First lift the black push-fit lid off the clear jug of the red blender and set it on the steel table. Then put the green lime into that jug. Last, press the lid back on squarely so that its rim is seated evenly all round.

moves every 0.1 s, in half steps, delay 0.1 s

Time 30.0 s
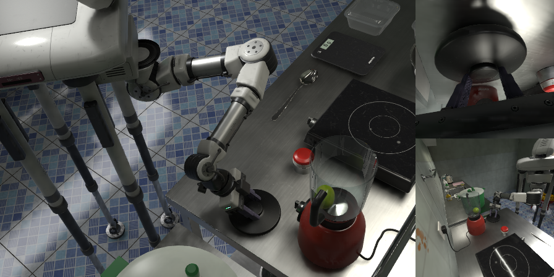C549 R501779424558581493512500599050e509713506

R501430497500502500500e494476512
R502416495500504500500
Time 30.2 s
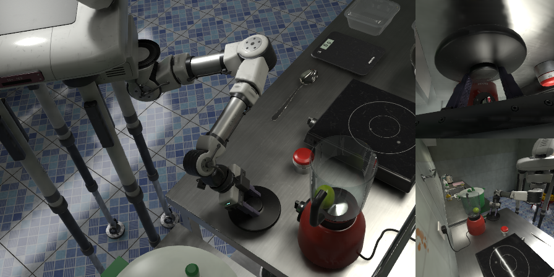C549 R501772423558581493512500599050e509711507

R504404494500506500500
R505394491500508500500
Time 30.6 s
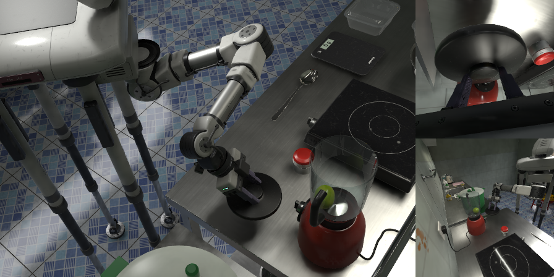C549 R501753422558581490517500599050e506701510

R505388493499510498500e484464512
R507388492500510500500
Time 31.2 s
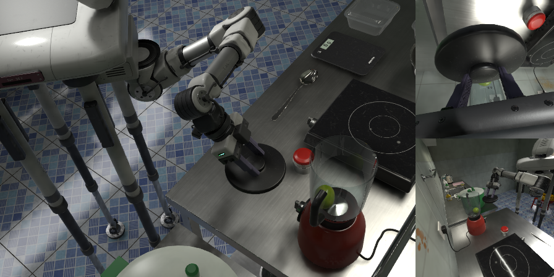C549 R504719419556581483528500596050e500690513

R528392484500510500500e483476484
R537396480499510498500e496498469
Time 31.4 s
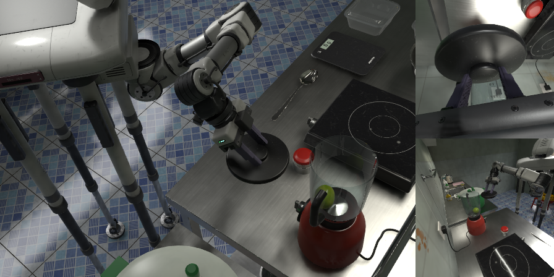C549 R507705417555581481532500595050e498687511

R550406478499510498500e496500464
R565422473499510498500e490494465
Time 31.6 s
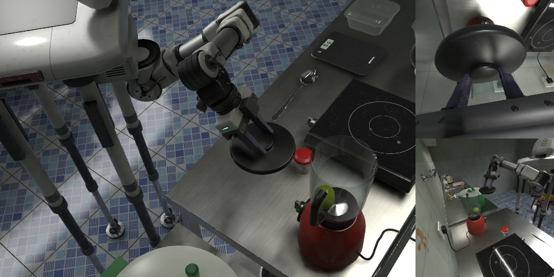C549 R510697416555581479535500594050e497687507

R577438467499510498500
R587460463499510498500
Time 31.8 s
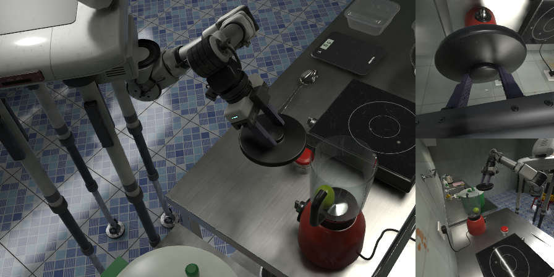C549 R518689413554581478538500592050e496686503

R590480461499510498500
R587494465499508498500e504524454
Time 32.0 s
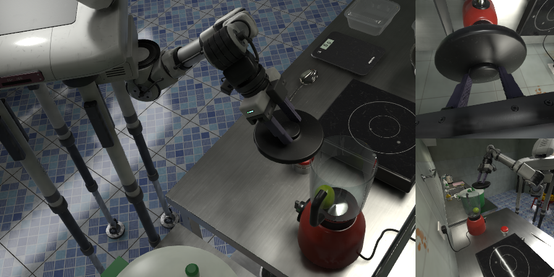C549 R526686409553581476542500591050e495686499

R579502466e505530451
R569510469499502498500e499522456
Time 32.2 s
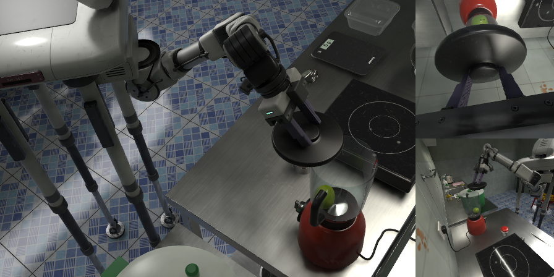C549 R537686405552581474544500590050e496689494

R560512473499502498500
R550512480
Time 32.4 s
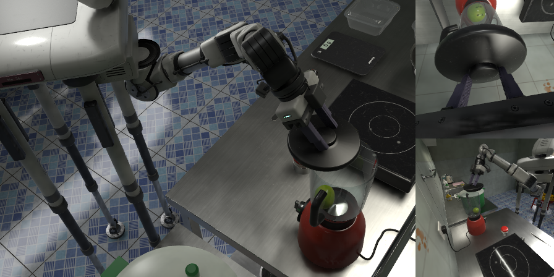C549 R543687402552581474545500589050e495690490

R539516484
R523522489
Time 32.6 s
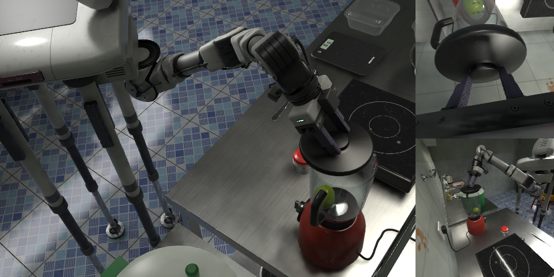C549 R548688400552581474545500589050e494691488

R511522495
R504514500
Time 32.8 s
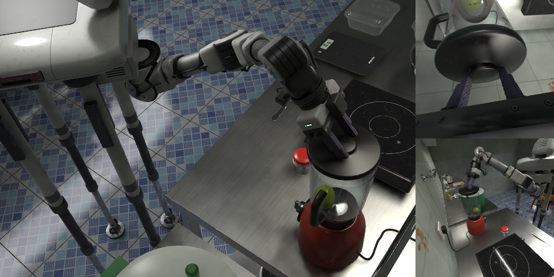C549 R549691399553581474545500589050e495692488

hold
hold
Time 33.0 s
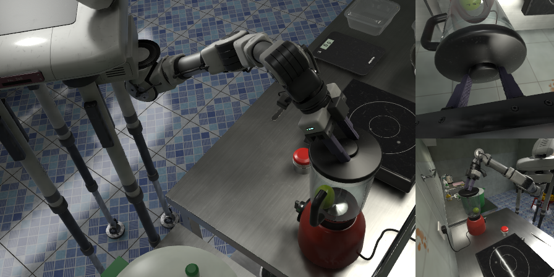C549 R549691399553581473545500589050e496693488

hold
R502502499
R502506499
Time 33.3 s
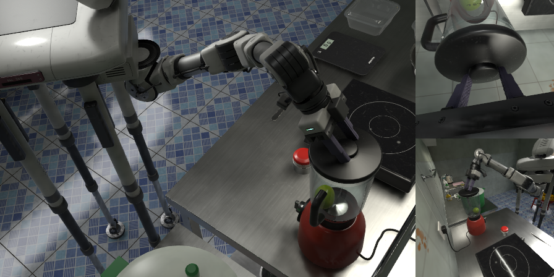C549 R549691399552581473545500589050e496693488

R502512499
R500514500
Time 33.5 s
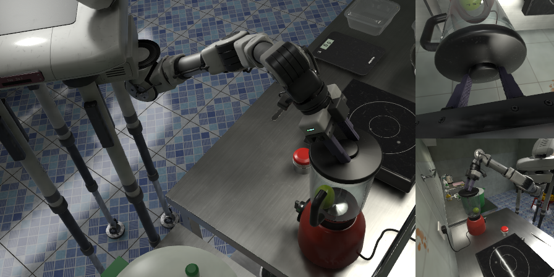C549 R549693399553581474545500589050e496693489

R500516500
R500518500
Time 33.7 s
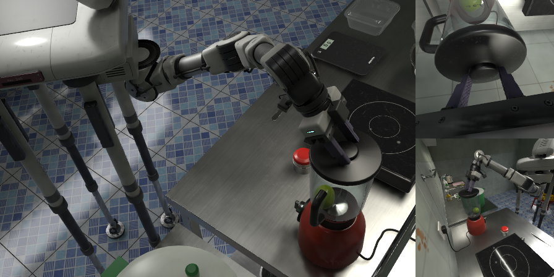C549 R549694399553581473545500589050e497694489

R500518500
R500516500
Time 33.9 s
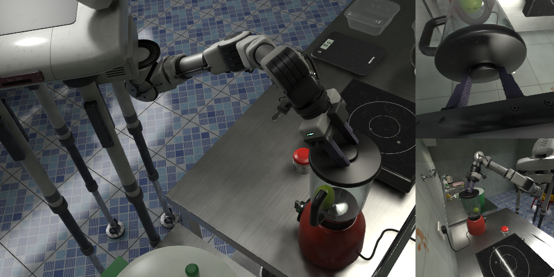C549 R550696399553581474545500589050e498695490

R502512499
R504514498
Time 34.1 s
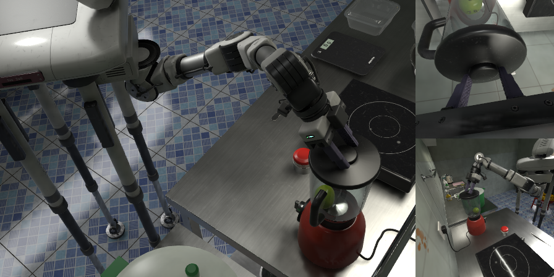C549 R549697399553581473545500589050e498695491

R504516498
hold
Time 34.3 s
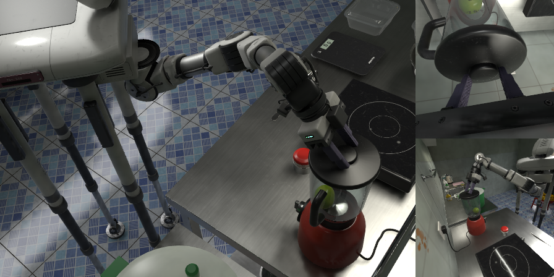C549 R549697399553580473545500589050e498695491

hold
R502508499
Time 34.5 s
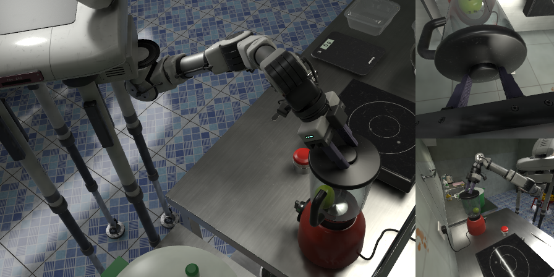C549 R549697399554580473545500589050e498695491

R500500500
R500498500
R500496500501500502522
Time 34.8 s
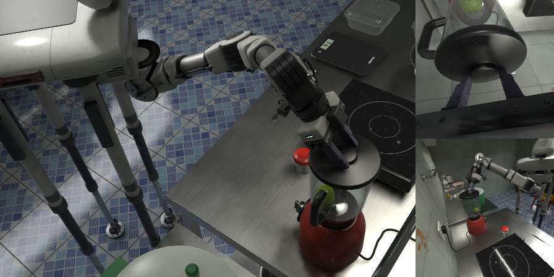C549 R549697399553581473545500589050e498695490

hold
hold
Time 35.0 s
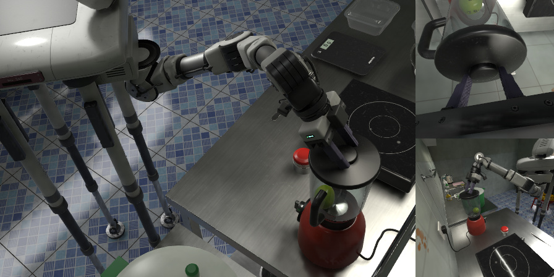C549 R549696399553581474545500589050e498695490

hold
hold
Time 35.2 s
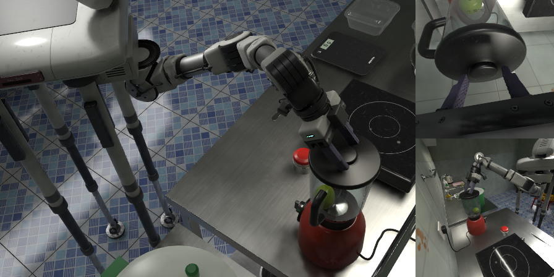C549 R549696399553581474545500589072e498695490

hold
R498498501
R493486503
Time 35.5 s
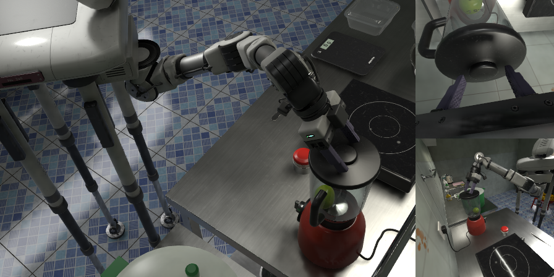C549 R549696399553581474545500589072e498695490

R486470507
R471458514
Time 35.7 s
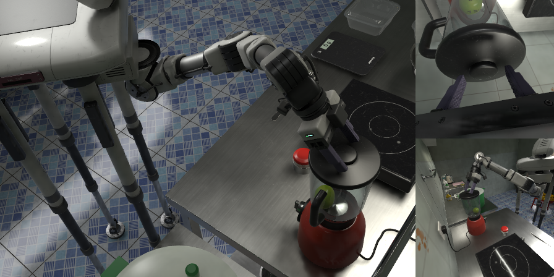C549 R548693400553581474545500589072e497693490

R457456521
R445460529
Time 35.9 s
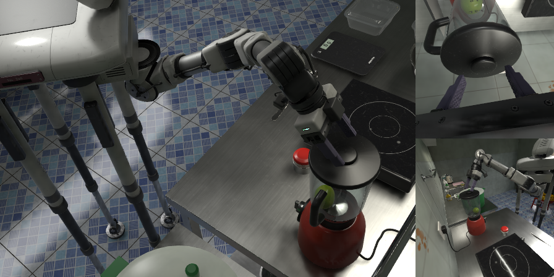C549 R544689402553581474545500589072e496691492

R441466530e500486529
R445472529
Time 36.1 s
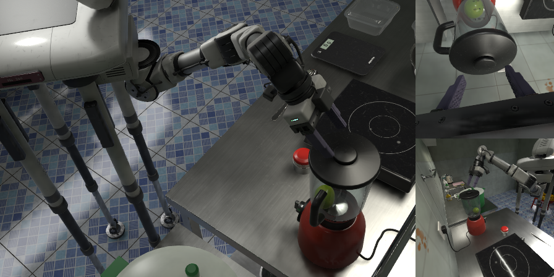C549 R539686404553581474545500589072e495689495

R451478523
R459482520
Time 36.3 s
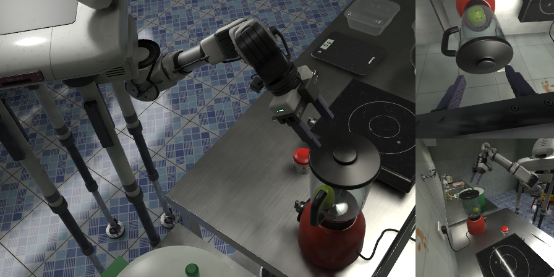C549 R533682408553581473545500589072e495688497

R468484517
R482490509
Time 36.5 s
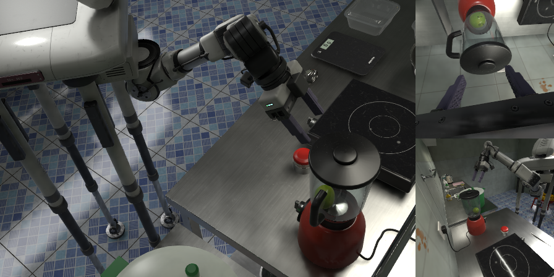C549 R529680410553581474545500589072e495686499

hold
R500502500
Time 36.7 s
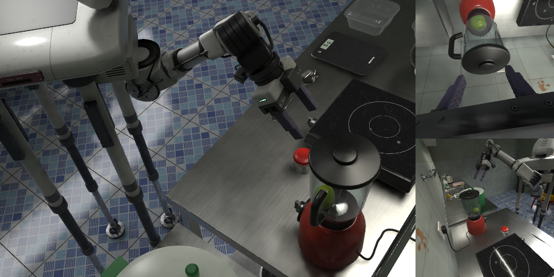C549 R528680410553581473545500589072e495686499

hold
hold
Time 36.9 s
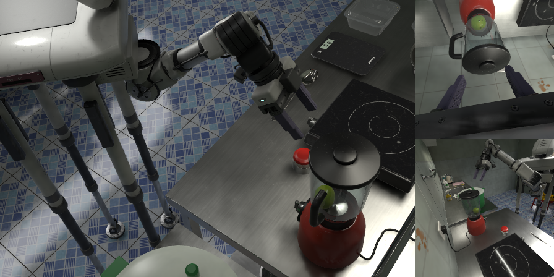C549 R528680410553581474545500589072e495686499

hold
hold
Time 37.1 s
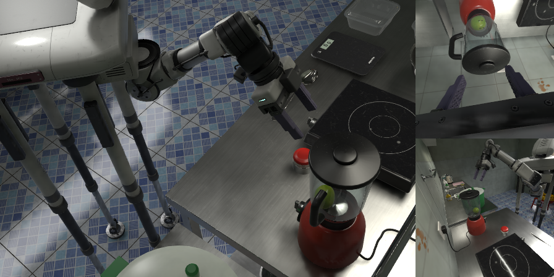C549 R528680410553581474545500589072e495686499

hold
hold
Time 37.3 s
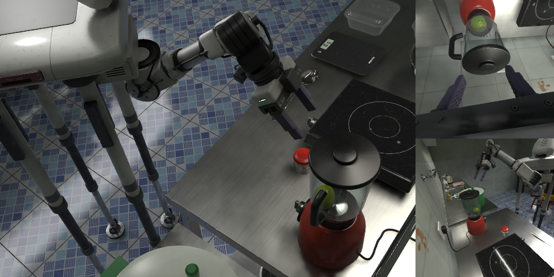C549 R528680410553581474545500589072e495686499

hold
hold
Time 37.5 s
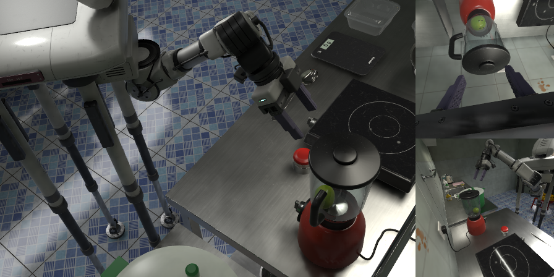C549 R528680410553581474545500589072e495686499

done
